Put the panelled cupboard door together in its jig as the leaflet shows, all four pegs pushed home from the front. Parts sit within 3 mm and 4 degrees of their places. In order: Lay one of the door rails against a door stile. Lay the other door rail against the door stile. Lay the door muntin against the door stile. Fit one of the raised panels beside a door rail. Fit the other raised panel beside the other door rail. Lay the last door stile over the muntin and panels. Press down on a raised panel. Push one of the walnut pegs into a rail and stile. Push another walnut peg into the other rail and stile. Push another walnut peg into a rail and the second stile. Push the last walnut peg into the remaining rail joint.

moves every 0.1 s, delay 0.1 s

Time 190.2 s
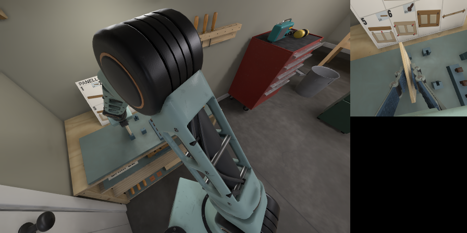C552 R426643351472587541583501555014e493519284

R500481500
R501476500
R502473501500501500500
R505471502500504500500
R516471505498512497500
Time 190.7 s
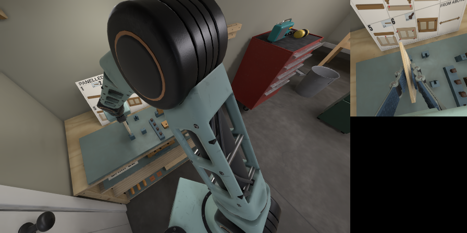C552 R426633351473587541584500555014e499515282

R528471507496521494500
R540468509495528491500
R548465510495532489500
R552464513496534490500
R551465518498534492500
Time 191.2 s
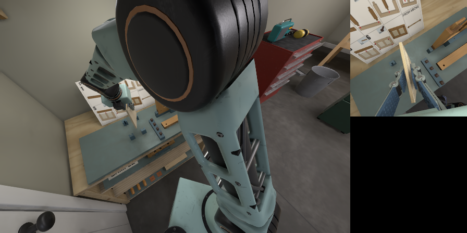C552 R443615355500592540598492518014e503511278

R550467523500533493500
R549469527502531494500
R547471533505529494500
R545472537507528493500
R540475541509526495500
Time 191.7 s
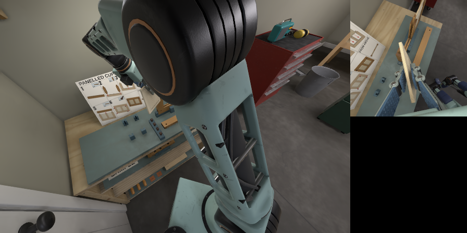C552 R469598369532590530590481460014e502513283

R536477545511524498500
R530479545511523502500
R521483541511520507500
R512490531509514508500
R507496520506509507500
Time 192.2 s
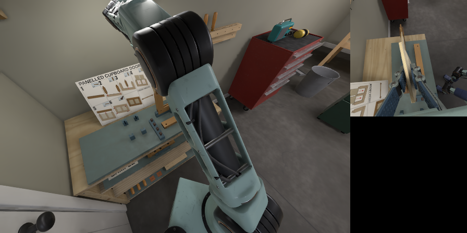C552 R486586392544586526562492422014e499523296

R502499509503504504500
R499500503
hold
hold
R500501499
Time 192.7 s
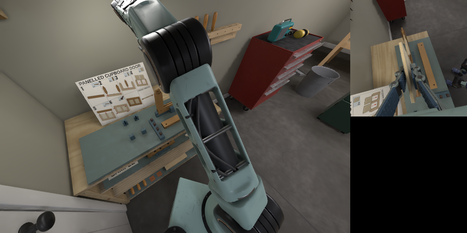C552 R488585398541587527556500417014e500525300

R500502499500501500500
R500504499
R500506499499500500500
R500506499
R500506500
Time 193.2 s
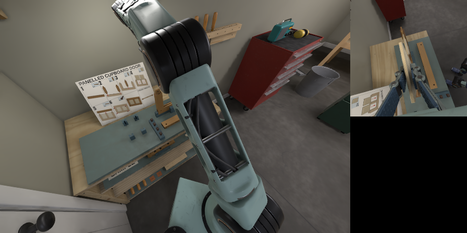C552 R488587397541587527555499417014e499525300

R500507500
R500508500
R500512499
R500516500
R500522500
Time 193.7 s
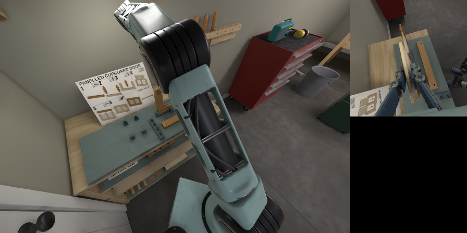C552 R488592397541587526555499417014e499526300

R500528500
R500531499
R499531499
R499531500500500501500
R500532500
